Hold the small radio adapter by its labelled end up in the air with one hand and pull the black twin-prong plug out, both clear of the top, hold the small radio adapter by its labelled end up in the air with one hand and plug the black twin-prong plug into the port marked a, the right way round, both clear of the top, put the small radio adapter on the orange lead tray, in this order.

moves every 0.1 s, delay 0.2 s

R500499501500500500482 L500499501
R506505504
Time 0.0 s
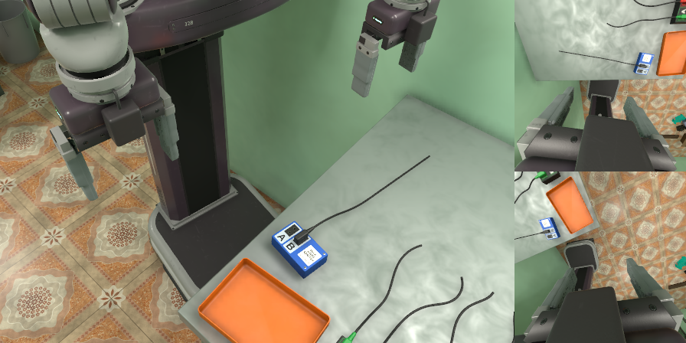C549 R467604339500600500420500440094e454498388 L554612395500600501420500440094e537501436

R516515509
R526525514
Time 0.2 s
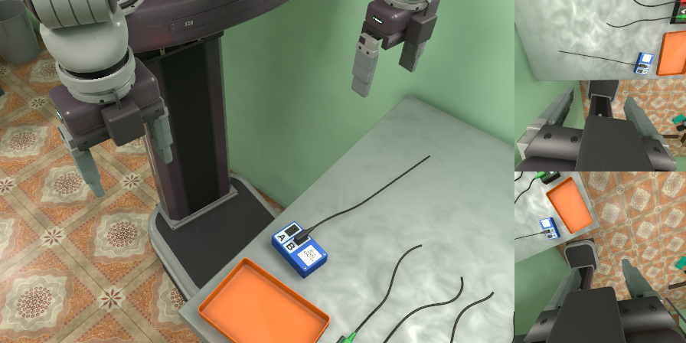C549 R467604339500600500420500441076e454498388 L554612395500600501420500441094e537501436

R533532517
R537535519500499500500
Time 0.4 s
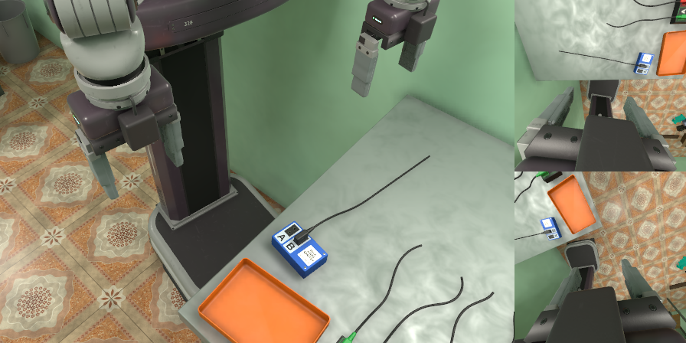C549 R471609341500600500420500441076e456499387 L554612395500600501420500440094e538501436

R538536519
R538536519
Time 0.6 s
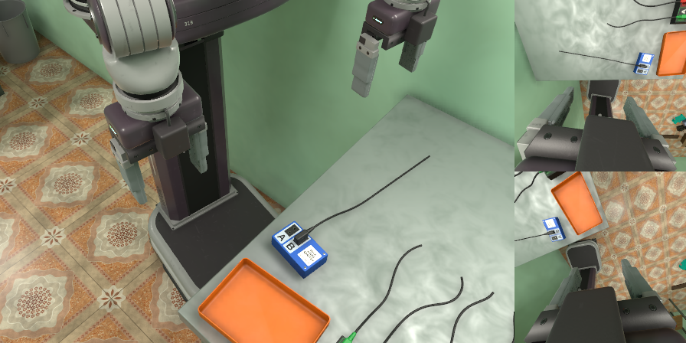C549 R479616345499600500420500441076e461502384 L554612395500600501420500440094e538501436

R538536519499499499500
R538536519
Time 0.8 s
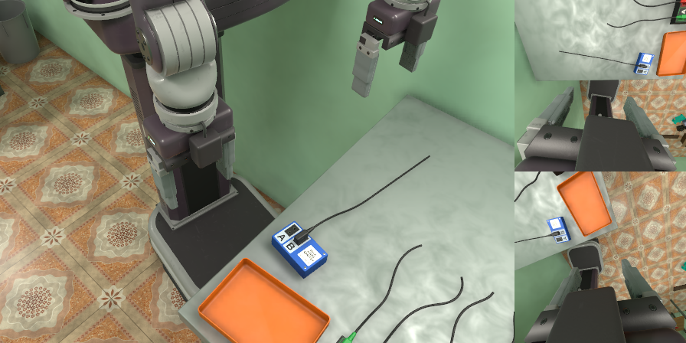C549 R487624348499600500420499440076e467507382 L554612395500600501420500440094e537501436

R538536519500499498500
R538536519
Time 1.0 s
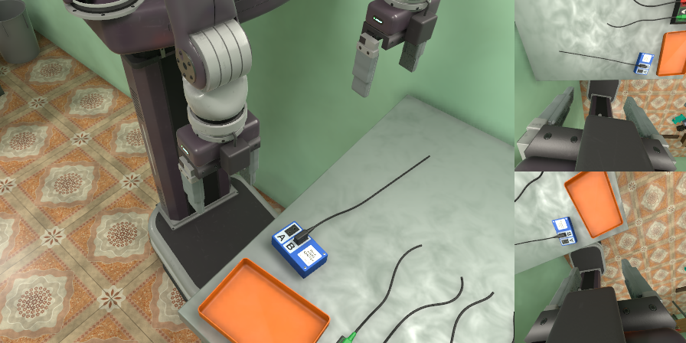C549 R495632352499600500420499439076e474512380 L554612395500600501420500440094e537501436

R538537518
R535538517500499499500
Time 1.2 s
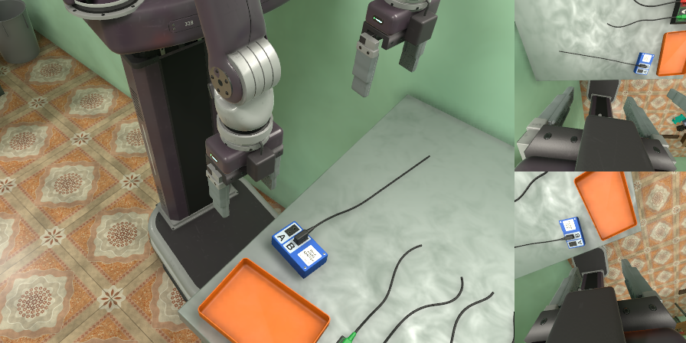C549 R503639356499600500421499439076e481518379 L554612395500600501420500440094e537501436

R530538515
R522536511
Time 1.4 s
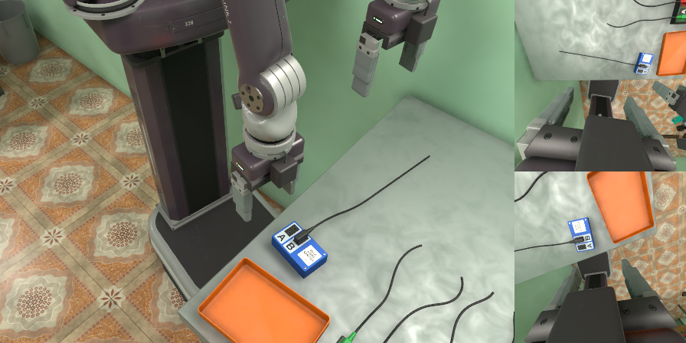C549 R510648359499600500421499439076e488524379 L554612395500600501420500440094e537501436

R512532506
R504522503
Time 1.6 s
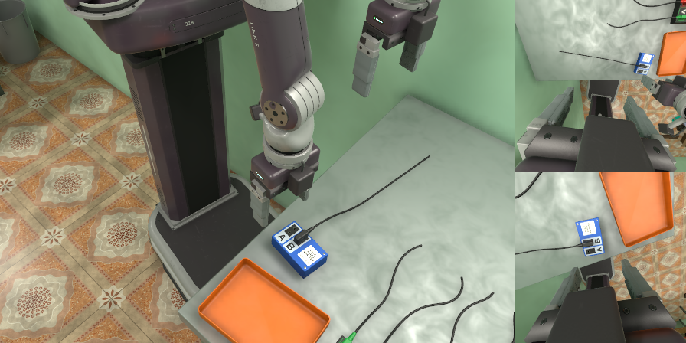C549 R516656362499600500421499438076e495532380 L554612395500600501420500440094e537501436

R501510501
hold
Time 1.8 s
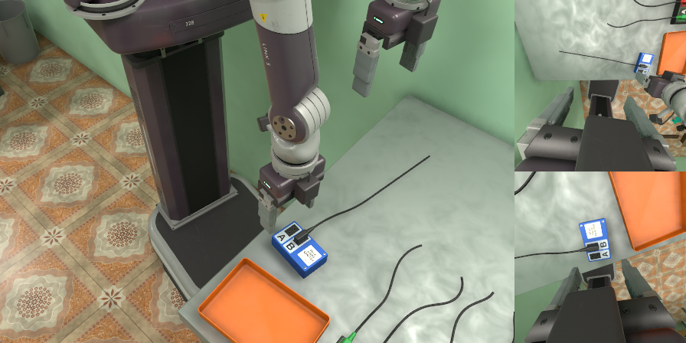C549 R518662363499600501421499438076e498538380 L554612395500600501420500440094e537501436

hold
hold
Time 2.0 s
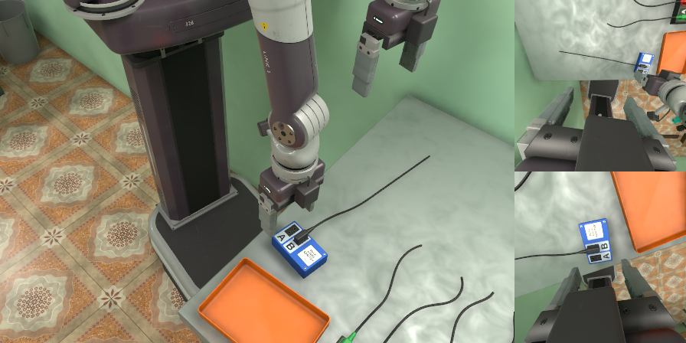C549 R518664363500600500421500438076e499541379 L554612395500600501420500440094e537501436

R499499501
R500502501500500500496
R501512499
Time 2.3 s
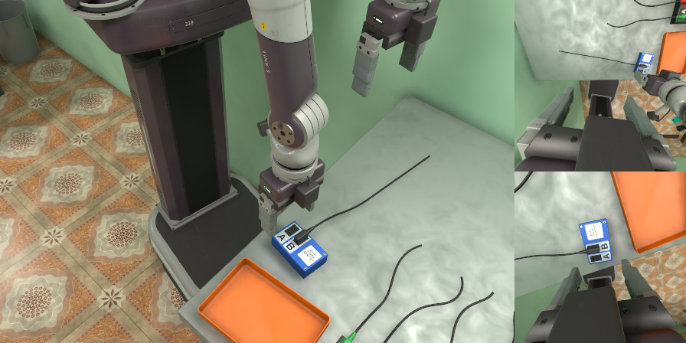C549 R518664363500600500421500438076e499541379 L554612395500600501420500440094e537501436

R501522498
R501527498499500499500
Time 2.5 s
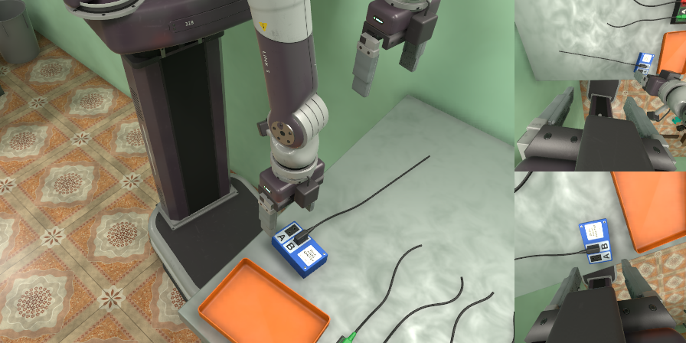C549 R518664363500600500421500438074e499541379 L554612395500600501420500440094e537501436

R501526499
R500521500
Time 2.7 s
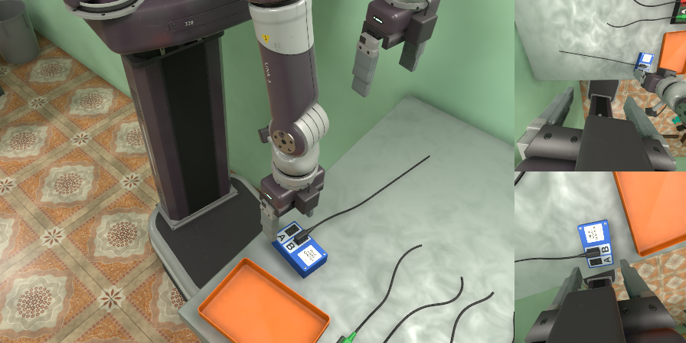C549 R519669363499600500421500438072e500546378 L554612395500600501420500440094e537501436

R499515501
R499507501
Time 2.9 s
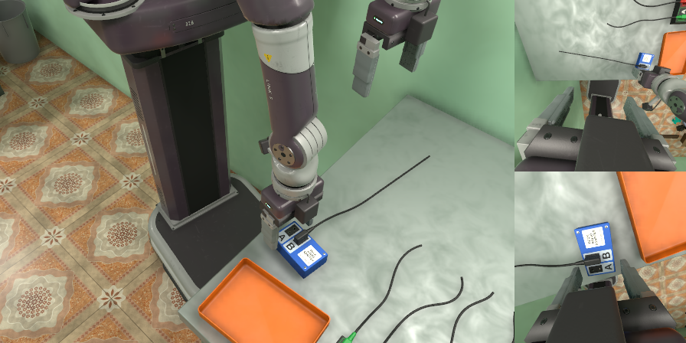C549 R519673362500600500421500438072e501551377 L554612395500600501420500440094e537501436

hold
hold
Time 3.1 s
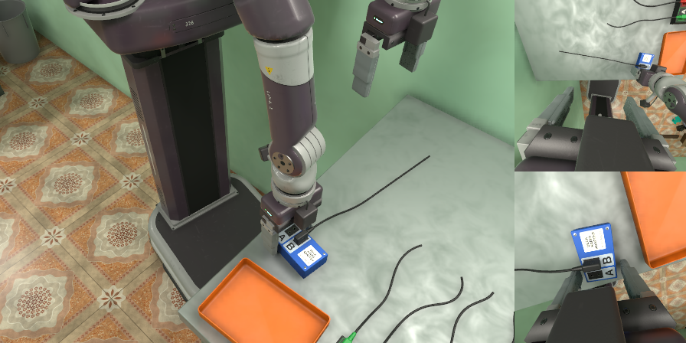C549 R519678362500600500421500438072e502554377 L554612395500600501420500440094e537501436

hold
R500500500500500500460
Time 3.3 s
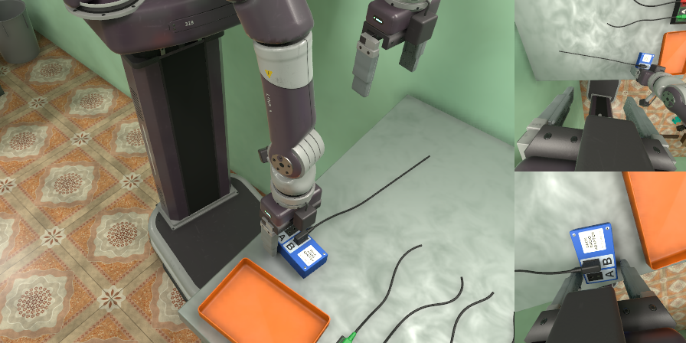C549 R519679362500600500421500438072e502555377 L554612395500600501420500440094e537501436

R500500500500500500460
R499499501500500500460
R500499501500500500490
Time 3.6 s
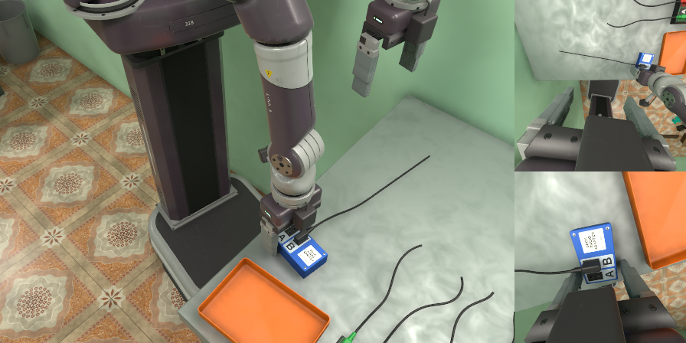C549 R519679362500600500421500438060e502555377 L554612395500600501420500440094e537501436

R500499501500500500490
R500499501500500500490
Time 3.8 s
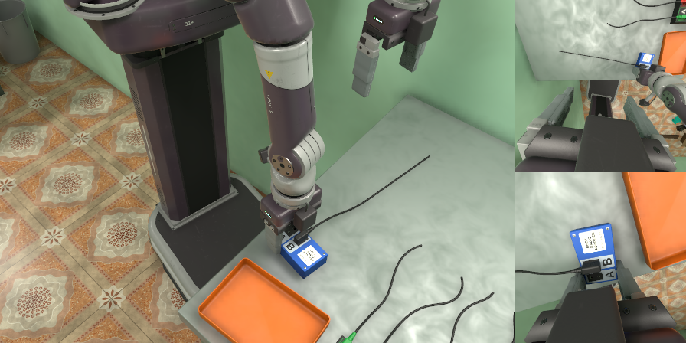C549 R519679362500600500421500438055e502555377 L554612395500600501420500440094e537501436

hold
hold
hold
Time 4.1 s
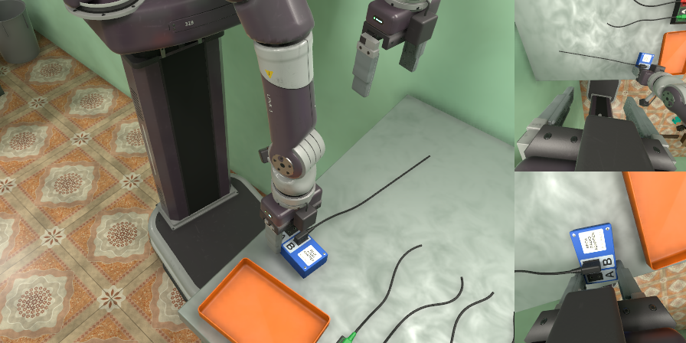C549 R519679362500600500421500438055e502555377 L554612395500600501420500440094e537501436

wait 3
R499499501
R499498501
hold
hold
R499497501 L498500500499500500466
R499485501500500499500 L496505494496500503500
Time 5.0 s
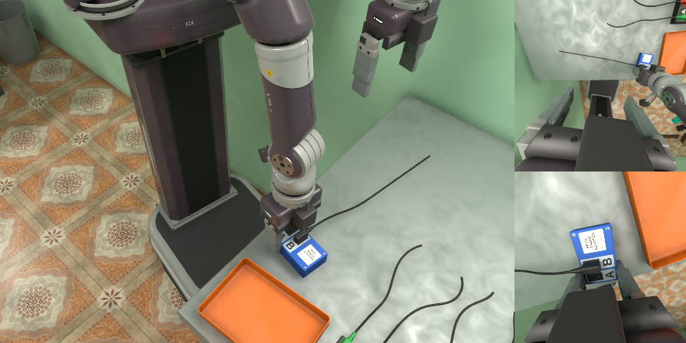C549 R519679362500600500421500438055e502555377 L554612395500600501420500440094e537501436

R499472500501499498500 L493510488493500507500
R498466499504499493500 L490514482490500510500
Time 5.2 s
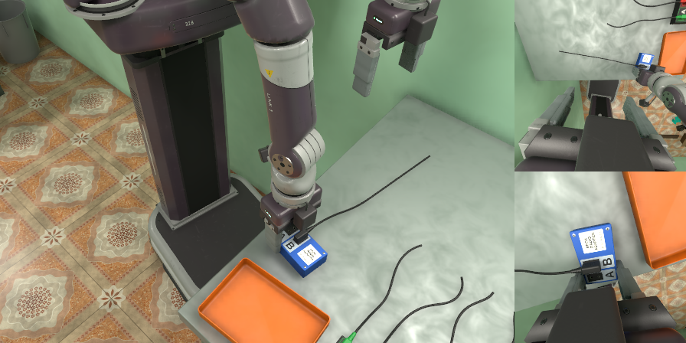C549 R519678362500600500421500438055e502554377 L554612395499600501420500440076e537501436

R496469499508499488500 L488516477487500512500
R496476498509499484500 L487517475486500512500
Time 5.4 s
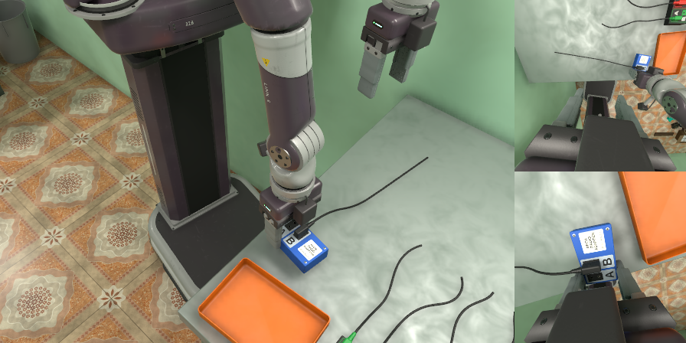C549 R519673362502600500422501438055e500549377 L552615392495600496420494441060e539503435

R496482498510498483500 L487516475486500512500
R496486498510498482500 L488516476486500513500
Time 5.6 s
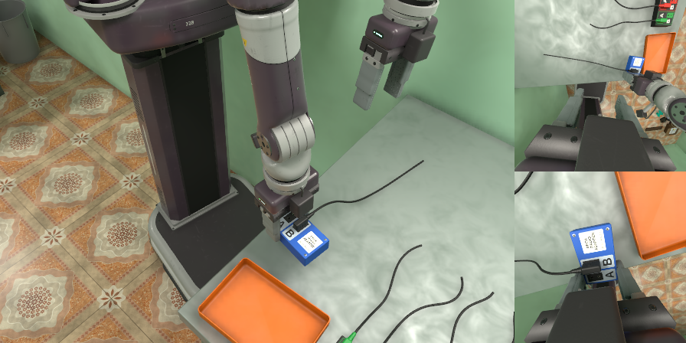C549 R518666362509599505422510438055e495544376 L550618388486598488421482442060e541505433

R497487497509498482500 L489516475485500513500
R497488497509499483500 L489516475485500513500
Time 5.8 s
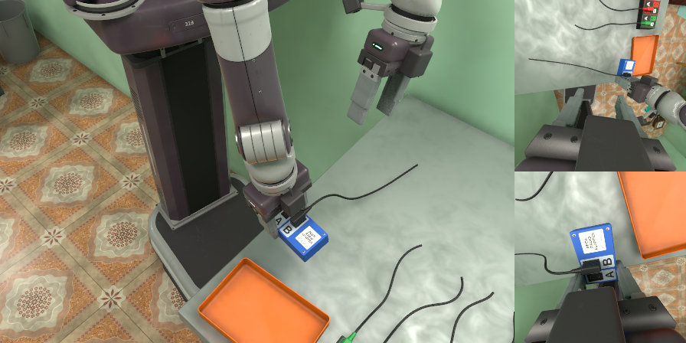C549 R517663361521597512425524438055e486543376 L547622382478595479423470444060e543509430

R497489498509499483500 L488517475485500513500
R497489497508499484500 L486518474485500513500
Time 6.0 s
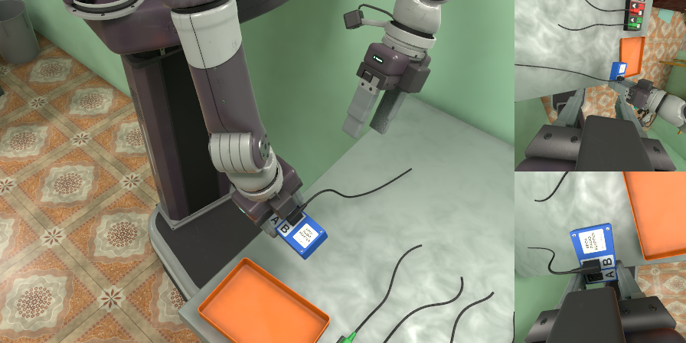C549 R517660361533593519430537439055e479544375 L545625377469590470426457447060e546515428

R496490497507498485500 L485519473485500513500
R496492498506499488500 L484520473487500512500
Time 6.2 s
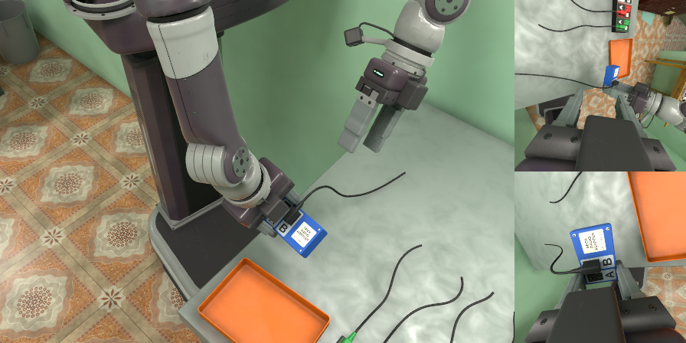C549 R516658360543587525436549441055e475546373 L543629371461584461431446452060e548521426

R497495500505499492500 L484520474489500509500
R499496500503500495500 L484518479492500506500
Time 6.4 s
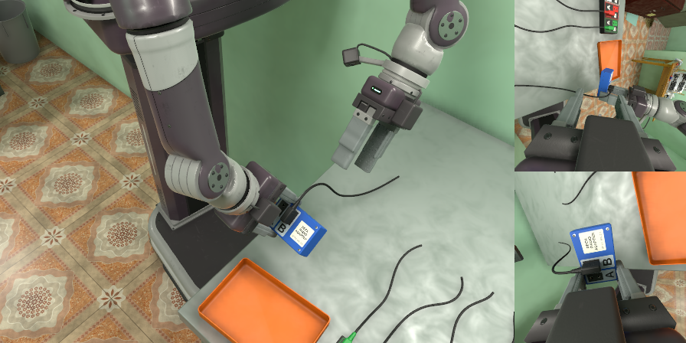C549 R515656359552580530442559443055e471548371 L539633365454576453436435458060e550529423

R500498501501500498500 L486515486
L492509493
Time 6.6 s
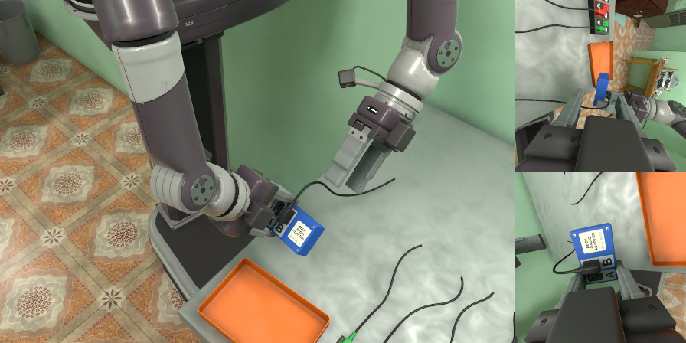C549 R515655359557575533447564445055e469550369 L536638360449569448441428463060e551537420

hold
hold
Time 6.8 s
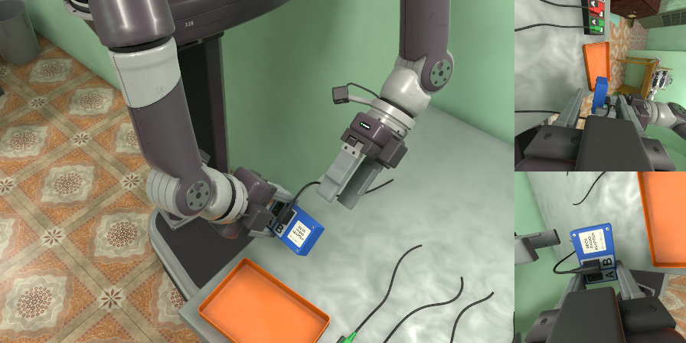C549 R515655359558574534448566446055e468550369 L533641356447566446442426466060e550542418

hold
hold
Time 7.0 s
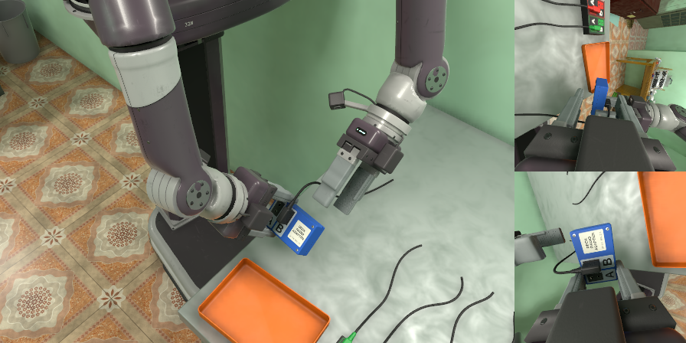C549 R515655359558574534448566446055e468550369 L533642355447566446442426466060e550543417

hold
L499498502
R500499502
hold
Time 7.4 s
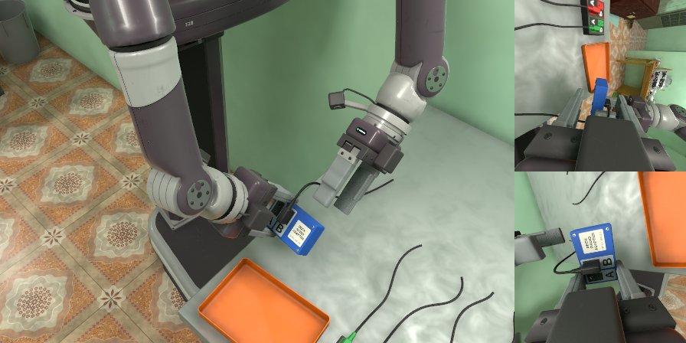C549 R515655359558574534448566446055e468550369 L533642355447566446442426466060e550543417

L500499501
hold
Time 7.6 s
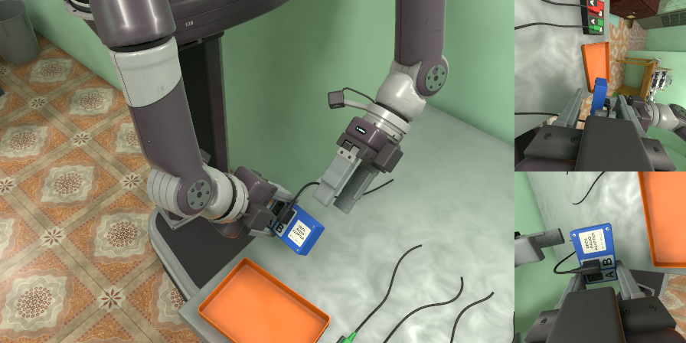C549 R515655359558574534448566446055e468550369 L533642356448566446442426466060e549543417

L499500500500500500488
L493506497
L486512492500499500500
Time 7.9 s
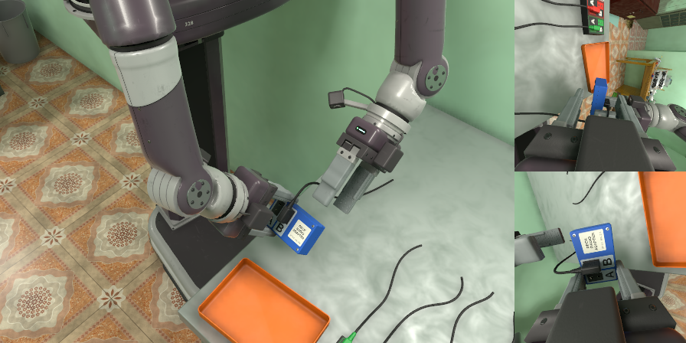C549 R515655359558574534448566446055e468550369 L533642356447566446442426466060e550543417

L483516489
L484516488
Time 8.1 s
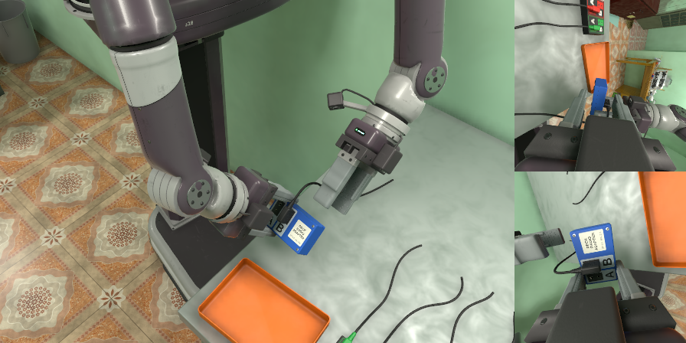C549 R515655359558574534448566446055e468550369 L532643355447566446442426466048e549544417

L488513490
L492509493
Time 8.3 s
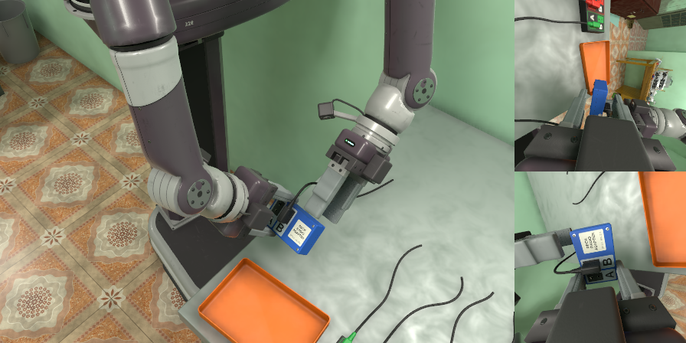C549 R515655359558574534448566446055e468550369 L528647352448566446443426465048e547547415

R500499501 L495504497
hold
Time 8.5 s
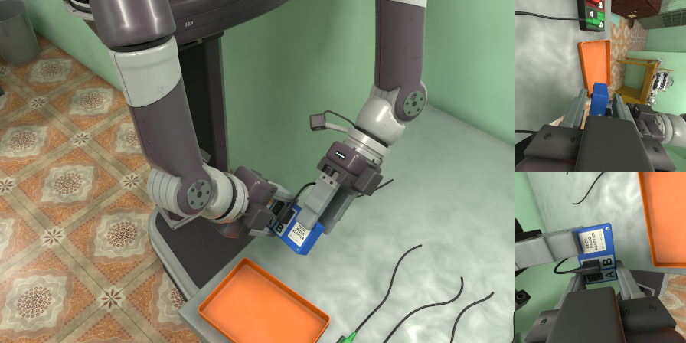C549 R515655359558574534448566446055e468550369 L525650350448566446443426465048e545551413

hold
hold
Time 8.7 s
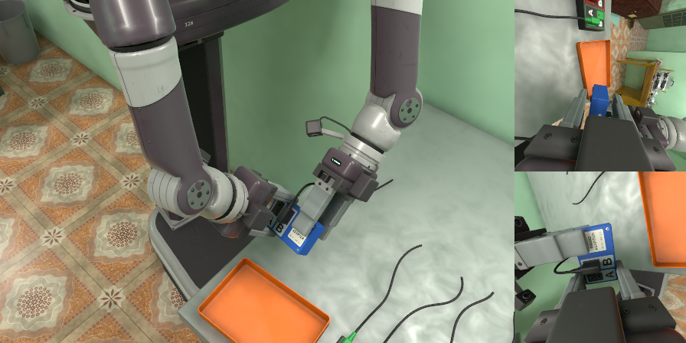C549 R515655359558574534448566446055e468550369 L524651349448566446443426465048e544552412

L500500501500500500460
L500500501500500500460
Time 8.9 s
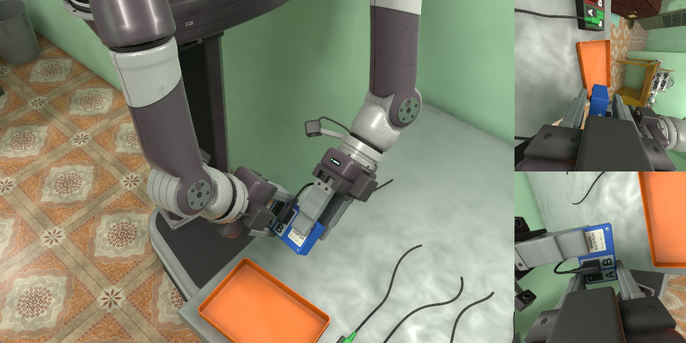C549 R515655359558574534448566446055e468550369 L524651349448566445443426465048e544552412

L500499501500500500460
L500498501499500500490
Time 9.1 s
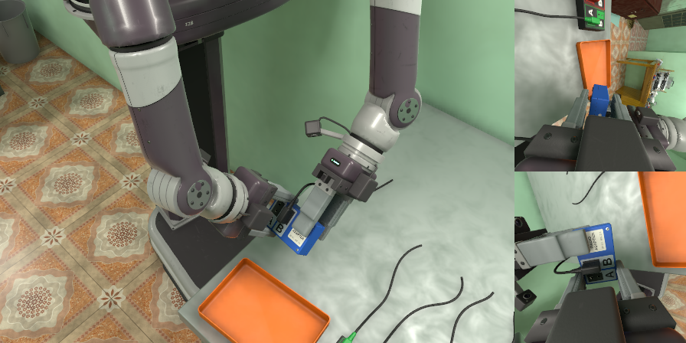C549 R515655359558574534448566446055e468550369 L524651349448566446443426465030e544552412

L500498501499500501490
L500498502500500501490
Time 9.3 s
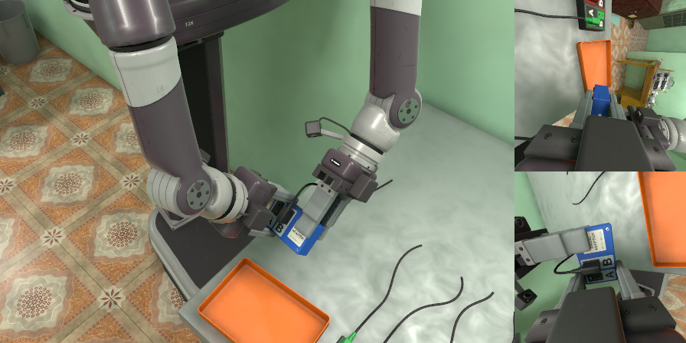C549 R515655359558574534448566446055e468550369 L524651349448566446443426465029e544552412

hold
hold
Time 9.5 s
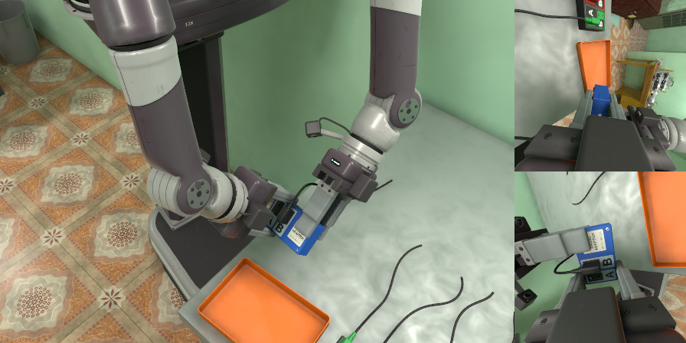C549 R515655359558574534448565445055e468550369 L524651349448565445443426465029e544553412

hold
hold
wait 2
